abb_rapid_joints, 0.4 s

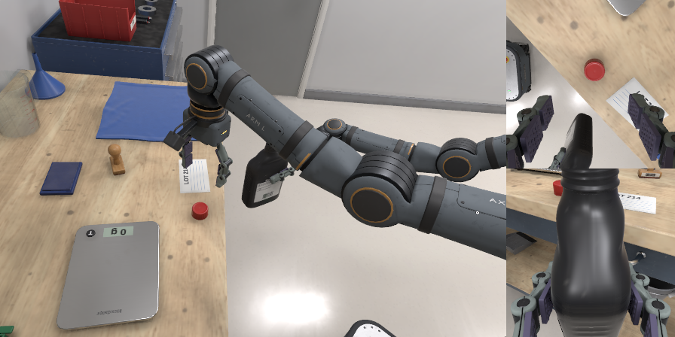R joints 38 -8 43 66 -63 -90, 664 61 908, 32 88 -35, 94 -34 0, 57. L joints 70 9 37 3 -107 90, 678 307 1052, 0 0 -100, 99 13 1, 78. Torso joints 763. Camera 322 671 1537, 40 -62 -67, -76 -64 14
T_ROB_R: MoveAbsJ [37.6,-7.9,43.0,65.5,-62.5,-90.1], vmax, fine, tool0;
T_ROB_R: g_MoveTo 57.4;
T_ROB_L: MoveAbsJ [70.5,8.8,36.9,2.8,-106.9,90.2], vmax, fine, tool0;
T_ROB_L: g_MoveTo 77.9;
Set_torso [762.9];

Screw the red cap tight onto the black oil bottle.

T_ROB_R: MoveAbsJ [37.6,-7.8,42.9,66.0,-62.5,-90.5], vmax, fine, tool0;
T_ROB_R: g_MoveTo 35.1;
T_ROB_L: MoveAbsJ [69.6,8.8,38.0,3.0,-107.2,90.3], vmax, fine, tool0;
Set_torso [721.6];
